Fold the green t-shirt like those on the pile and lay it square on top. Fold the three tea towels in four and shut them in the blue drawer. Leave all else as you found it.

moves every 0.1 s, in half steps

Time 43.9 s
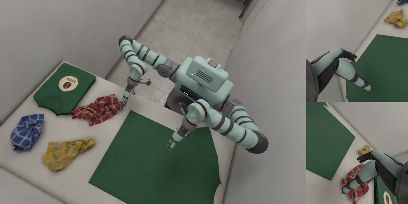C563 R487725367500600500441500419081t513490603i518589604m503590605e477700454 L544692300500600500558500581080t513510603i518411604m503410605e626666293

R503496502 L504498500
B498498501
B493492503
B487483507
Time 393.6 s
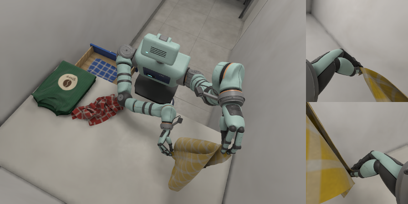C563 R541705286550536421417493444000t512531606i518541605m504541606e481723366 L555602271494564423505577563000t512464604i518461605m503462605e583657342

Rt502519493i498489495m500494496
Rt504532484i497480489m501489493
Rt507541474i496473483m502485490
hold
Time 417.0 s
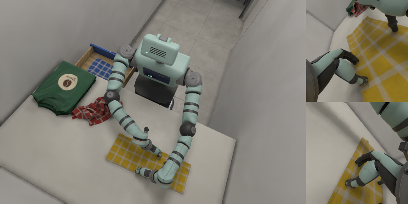C563 R528766299500600500588499452053t512506604i518572605m503571605e463720367 L514766269500600499597500475048t513491604i518430605m504430605e572726323

Rt500505500i500495500m500495500 Lt500495500i500506500m500505500
Rt500505500i500495500m500495500 Lt500495500i500505500m500505500
Rt500505500i500495500m500495500 Li500505500
Rt500505500i500495500m500495500 Lt500496500i500505500m500504500
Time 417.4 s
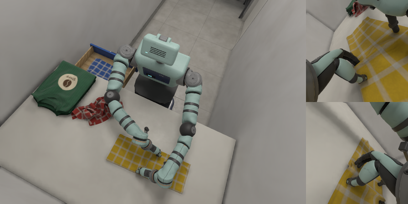C563 R528765299500600500588499452044t512510604i518567605m503566605e463720367 L514766269500600499597500475039t513487604i518435605m504435605e572726323

Rt500505500i500495500m500495500 Lt500496500i500505500m500504500
Ri500495500m500495500 Lt499496500i500505500m500504500
R498500503t501505500i500495500m500495500 Lt499496500i500504500m500504500
Ri500495500m500495500 Lt499496500i500505500m500504500
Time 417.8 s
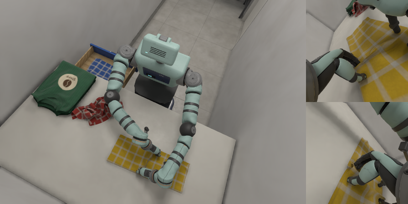C563 R528765299500600500588499452035t512514604i518562605m503559605e463720367 L514766269500600499597500475030t513483604i518440605m504440605e572726323

Rt500505500i500495500m500495500 Lt500496500m500504500
Rt500505500i500495500m500495500 Lt500496500i500505500m500504500
Rt500505500i500495500m500495500 Lt500496500i500505500m500504500
Rt500505500i500495500m500495500 Lt499495500i500505500m500504500
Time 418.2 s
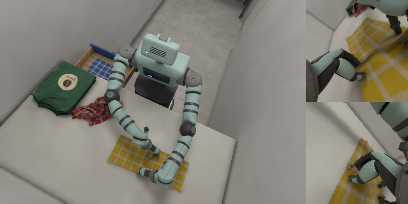C563 R528765299500600500588499452025t512518605i517557605m503554605e462720367 L514766269500600499597500475021t513480605i518446605m504445605e572725323

Rt500505500i500495500m500495500 Lt499495500i500505500m500504500
Rt500505500i500494500m500495500 Lt499495500i500505500m500504500
Rt500505500i500494500m500495500 Lt499495500i500505500m500504500
Rt500506500i500494500m500495500 Lt500494500i500506500m500504501
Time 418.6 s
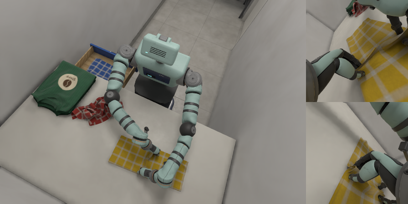C563 R528765299500600500588499452015t512522605i517551606m503548606e462720367 L514765269500600499597500475013t513475605i518450606m504449605e572725323

Rt500506500i500494500m500494500 Lt500494499i500507499m500505500
Rt501506500i500494500m500494500 Lt499494499i500508499m500505500
Rt501507500i500493500m500494500 Lt499494500i500507499m500506500
Rt501507499i500493499m500493499 Li500507499m500505500
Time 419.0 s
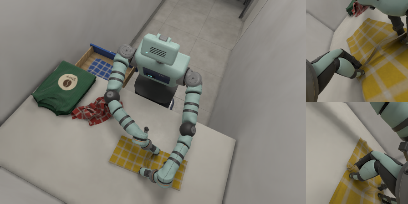C563 R528765299500600499588499452006t512525605i517545606m503543607e462720367 L514765269500600499597500475005t513472605i518455606m504454606e572725323

Rt501503499i500493498 Lt499499499i500502499m500506499
Rt501511497i500493498m501495498 Lt499499499m500507499
Rt503526490i499486493m501492495 Lm500507499
Rt505537481i497479488m502488492 L502500504t501480494i498511495m500505496
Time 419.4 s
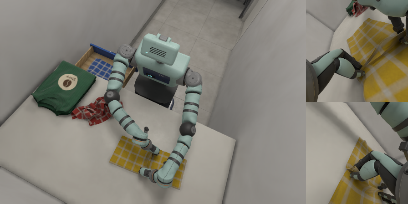C563 R527765299500600499588499452001t512528605i517541605m503541606e463720367 L514765269500600499597500475004t514475606i518458605m504458606e572725323

Rt506540477i498476485m502486491 Lt503466486i497520490m501508494
Rt507539478 Lt505458476i497526484m501512491
hold
Lt505460477
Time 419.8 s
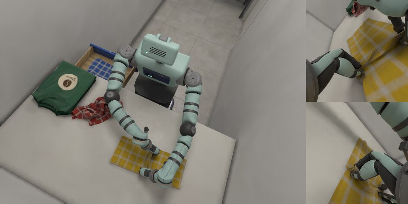C563 R527765299500600499588499452000t512529604i517541605m503541606e462720367 L514765269500600499597500475000t514471605i518458605m504457605e572725323

hold
Ri497475485
R501498503 L500498504
R500490504 L501490505
R499478506 L502478508
R500464507t506539478 L502464508
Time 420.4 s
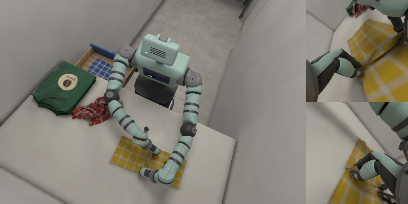C563 R527764299500600500588499452000t512529605i518541605m503541606e462719367 L514764269500600499597500475000t514471605i518458605m504457605e573725323

R502458508 L503456511
R501454510 L502454513
R499456509m502485491e501474498 L503456511
R499468506 L502466508
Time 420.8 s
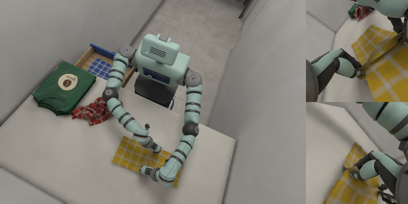C563 R528755300500600499588500452000t512529605i518541605m503541606e461714367 L515754270500600499597500475000t514471605i518458605m504457605e576722322

R501478505 L500478507
R500488504
L500494504
hold
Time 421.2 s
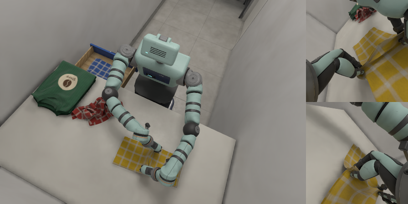C563 R528752300500600500588499452000t512529605i518541605m503541606e461712367 L515752270500600499597500475000t514471605i518458605m504457605e576721322

hold
hold
hold
hold
L501498505
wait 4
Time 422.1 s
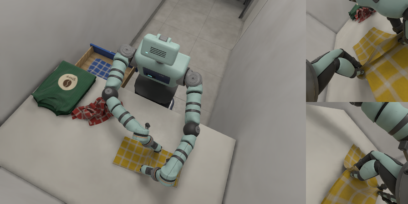C563 R528752300500600500588499452000t512529605i518541605m503541606e461712367 L515752270500600499597500475000t514471605i518458605m504457605e576721322

R500478504 L500478507
R500460507 L500460507
R501446510 L501444510
R502436513 L502436513
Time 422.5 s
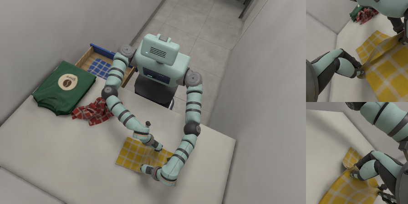C563 R528745301500600499588499452000t512529605i518541605m503541606e461708367 L515745271500600499597500475000t514471605i518458605m504457605e576718322

R504432514 L504432514
R504432514 L504432514
R503432515 L505432515500498500500
R503432515500502500500 L504432516497498501500
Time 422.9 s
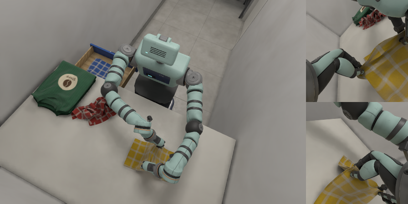C563 R529731303500600500588499452000t512529605i518541605m503541606e461700368 L516731273500600499597500476000t514471605i518458605m504457605e577711322

R506432517 L505432519497498501500
R507432520500502500500e510458506 L507432520
R506434522500502500500 L509434521497498501500
R506436522500502500500 L507436525497496501500
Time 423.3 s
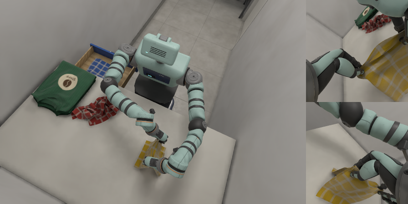C563 R531716307500600499587499450000t512529605i518541605m503541606e462691369 L518716277500600497597500477000t514471605i518458605m504457605e579704322

R507440525 L507440527497494501500
R506446529500498500500 L510446531497492501500
R502454533500494500500 L509454533496484500500
R497460537500488500500 L508460535496478500500
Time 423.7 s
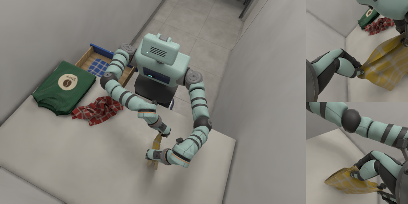C563 R532705312500600499588500452000t512529605i518541605m503541606e462684371 L520705282500600494599499485000t514471605i518458605m504457605e585700322

R488466541501486498500 L507464536497476498500
R480470546500486500500 L505468540495476497500
R476472549502486501500 L503474543494476499500
R475476550502486501500 L504476546496476500500
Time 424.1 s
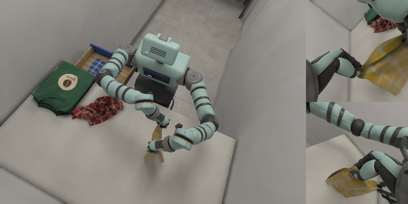C563 R529698322500600499592500461000t512529605i518541605m503541606e456682374 L521699290503599490600498504000t513471605i518458605m504457605e593697323

R475482550500486500500 L506480545496476500500
R475486548501486498500 L505486544494476499500
R476490546503486499500 L503492543496476500500
R477494544502486501500 L501494542496476500500
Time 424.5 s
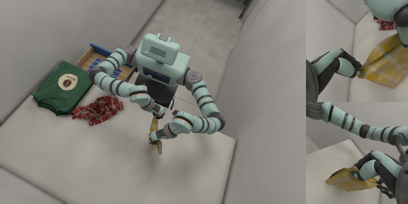C563 R524696332501600500596499471000t512529605i518541605m503541606e448682377 L523696299505599486597498523000t513470605i518458606m504457606e600694325

R476496542500486500500 L500496544495476497500
R473496542500486500500e465502517 L500496544495474497500
R472496544502486501500e467502518 L497494545496474500500
R471496543502486501500 L494496547496476500500
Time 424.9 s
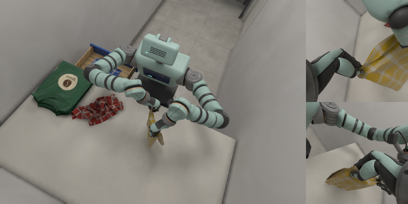C563 R518696341501600499598499482000t512529605i518541605m503541606e441682380 L523696309509598484591498541000t513470605i518458605m504457606e603689327

R471496543502486501500 L494496547494476499500
R471498543502486501500 L493496549495476497500
R469496542502486501500 L490496550497476498500
R468498539502486501500 L489496547496476500500
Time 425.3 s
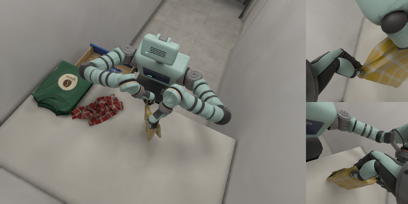C563 R512696349500600500600500492000t512529605i518541605m503541606e434684384 L521696319514597482582499557000t513470605i518458605m504457606e602681330

R475498532500490500500 L492496537496482500500
R483496522500494500500 L495496525498488499500
R491496511502496501500 L499496513
R500498504
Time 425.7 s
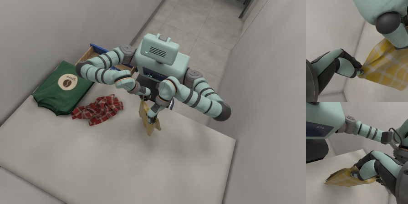C563 R507695354500600500600500498000t512529605i518541605m503541606e430685387 L520696324516597481576500566000t513471605i518458605m504457606e599676331

hold
Li496526484
hold
hold
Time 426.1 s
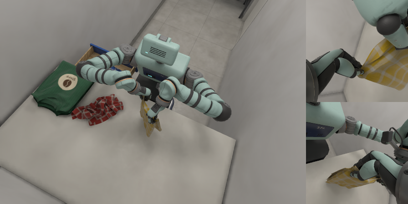C563 R508696354500600500600500498000t512529605i518541605m503541606e430685387 L520696324516597482576500565000t513471605i518459605m504457606e599676331

hold
hold
hold
hold
B498500499
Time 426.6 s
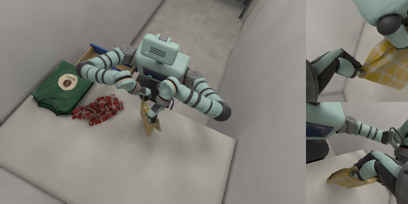C563 R508696354500600500600500498000t512529605i518541605m503541606e430685387 L520696324516597482576500565000t513471605i518459605m504457606e599676331

B490501496
B476504490
B462506484
L509490517497500501500 B452508479
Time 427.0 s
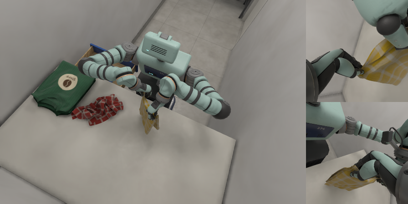C563 R509696362500600501600500495000t512529605i518541605m503541606e434684398 L521696332515597482578500563000t513471605i518459605m504457606e601676338

B446509477
B444509476
B448508478
B457507482
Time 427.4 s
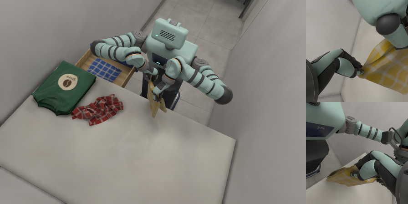C563 R518695387500600500599500488000t512529605i518541605m503541606e443685426 L527695356514597479582501557000t513471605i518459605m504457606e606676355

B469505486
B483503492
B494500495
B499498489
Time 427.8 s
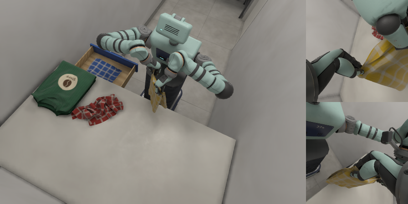C563 R520696395500600500599500485000t512529605i518541605m503541606e447685437 L529696364513597479584500555000t513471605i518459605m504457606e608677360

B499497477
B497496465
B494494454
B493492444
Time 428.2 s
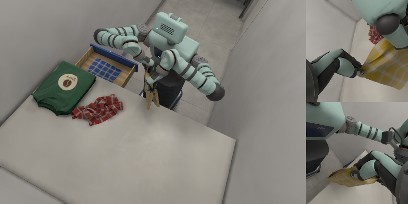C563 R511696402500600501597500475000t512529605i518541605m503541606e443685452 L516696370511597478589500546000t513471605i518459605m503457606e595676359

B493491436
B492491431
B491491426
B491491425
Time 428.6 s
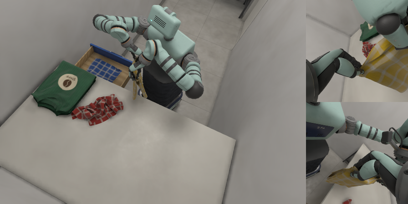C563 R493696420500600500590500456000t512529605i518541605m503541606e438685483 L492696388507597476596500527000t513470605i518458605m503457606e567676361

B492490425
B492491428
B492491433
B493492440
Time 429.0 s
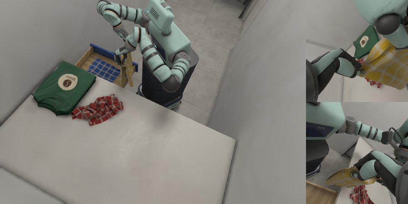C563 R480696443500600500578500437000t512529605i518541605m503541606e439685516 L471696412501597475600500505000t514471605i518458605m503457606e539676368

B494493448
B495495458
B496496469
B498498481
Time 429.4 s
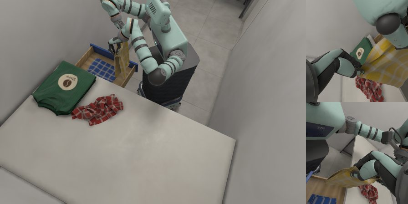C563 R475696458500600500568500427000t512529605i518541605m503541606e444685536 L462696428498597475600500491000t514471605i518458605m503457606e523676376

hold
hold
L502498497
hold
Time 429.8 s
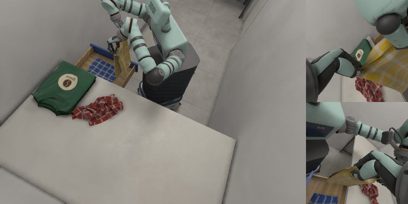C563 R474696459500600500568500426000t512529605i518541605m503541606e445685537 L461696429497597476600500490000t514471605i518458605m503457606e521676377

hold
hold
hold
hold
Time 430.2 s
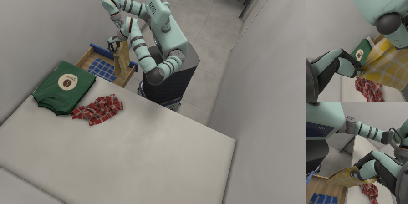C563 R475696459500600500568500426000t512529605i518541605m503541606e445685537 L461696429497597476600500490000t514471605i518458605m503457606e521676377

hold
hold
hold
hold
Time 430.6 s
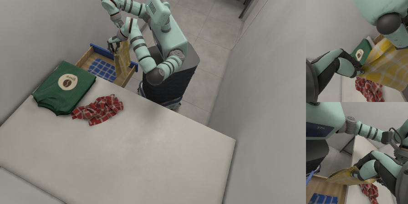C563 R475696459500600500568500426000t512529605i518541605m503541606e445685537 L461696429497597476600500490000t514471605i518458605m503457606e521676377

hold
hold
hold
hold
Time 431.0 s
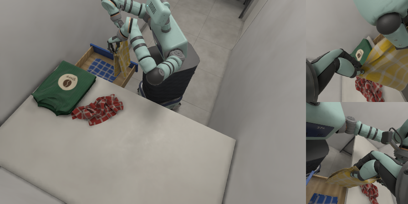C563 R475696459500600500568500426000t512529605i518541605m503541606e445685537 L461696429497597476600500490000t514471605i518458605m503457606e521676377

hold
hold
hold
R494508506 L494508506
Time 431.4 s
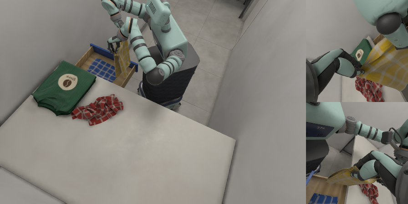C563 R475696459500600500568500426000t512529605i518541605m503541606e445685537 L461696429497597476600500490000t514471605i518458605m503457606e521676377

R487522511 L485522510
R480534514500502500500 L479534513500502500500
R475542516 L475542516
R476544514 L475546516
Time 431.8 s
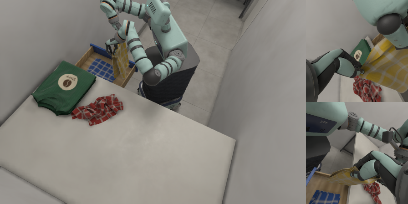C563 R470703461500600500567500426000t512529605i518541605m503541606e443691541 L457703432497597476599500489000t514471605i518458605m503457606e517680378

R479546513500502500500 L477546512500502500500
R481548512 L482548511
R485550510 L485550510
R491552508 L487550506
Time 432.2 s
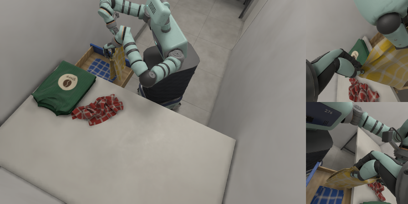C563 R465715464500600500566500425000t512529605i518541605m503541606e441699546 L452715434497597476599500489000t514471605i518458605m503457606e512686378

R492552507 L491552504
R493552505 L493554505
R493552505 L494554506e485546498
R492552507 L493552505
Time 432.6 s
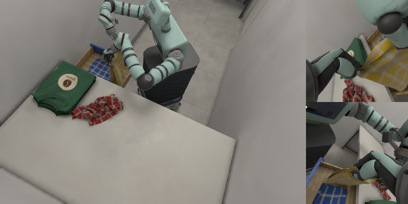C563 R463727465500600500566500425000t512529605i518541605m503541606e441707548 L450727435497597476599500489000t514471605i518458605m503457606e509694378

R490552506 L490552506
R485550510 L486550508
R479548513 L480546511
R470542515 L470540515
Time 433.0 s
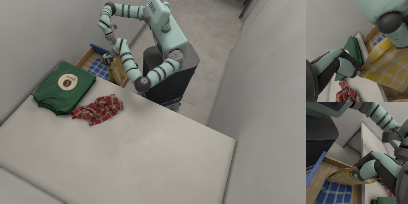C563 R459739467501600500566500425000t512529605i518541605m503541606e441715552 L446739437497597476599500489000t514471605i518458605m503457606e506702379

R465536517 L465536517
R461532519 L461532519
R460528521 L460530521
R460528521 L458528520
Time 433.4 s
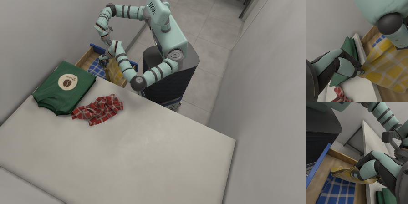C563 R450747471501600500566500425000t512529605i518541605m503541606e442720556 L437747441498597476599499489000t514471605i518458605m503457606e500709385

R460528521 L459528518
R461530519 L462530517
R462532517 L462532517
R462534517 L463534516
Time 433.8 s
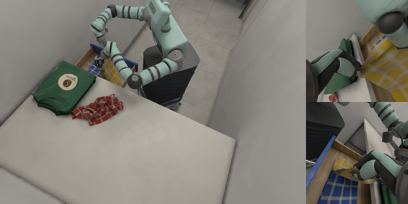C563 R441755475501600500566499425000t512529605i518541605m503541606e443724559 L427754445498597476599499489000t514471605i518458605m503457606e495714392

R465536517 L465536517
R468538516 L467536518
R468538516 L468536516
R467536518 L466538515
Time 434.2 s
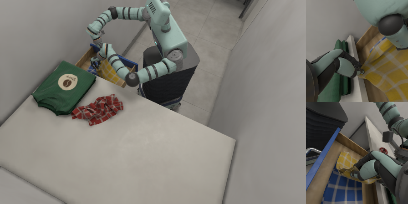C563 R433764479501600500566499425000t512529605i518541605m503541606e444729560 L419763449498597476599499489000t514471605i518458605m503457605e491720399

R465536517 L466538515
R466538515 L466536515
R468538516 L466536515
R467536518 L466536515
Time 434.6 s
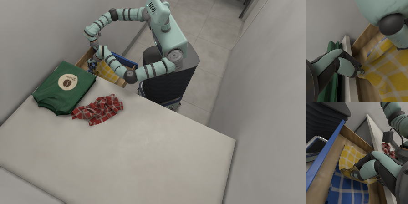C563 R425773482501600500566499425000t512529605i518541605m503541606e445733560 L411773453498597476599499489000t514471605i518458605m503457605e488725408

R465534517 L466536515
R466534515 L466536515
R466536515 L466536515
R468538516 L468536516
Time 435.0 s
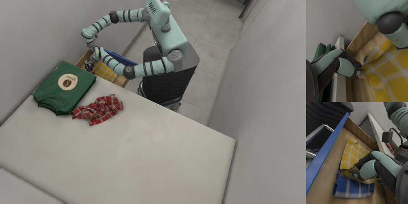C563 R416781486501600500566499425000t512529605i518541605m503541606e445736557 L403782457498597476599499489000t514471605i518458605m503457605e486729419

R470538515 L470536513
R478528510 L479528509
R487518506 L488518505
L497508501
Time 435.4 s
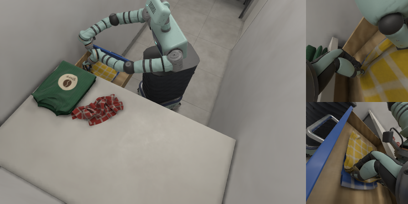C563 R411789489501600500566499425000t512529605i518541605m503541606e446739554 L397788459498597476599500489000t514470605i518458605m503457606e485731431

hold
hold
hold
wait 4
Rt505532485i498482490m501490493 Lt503468484i497520489m501509494
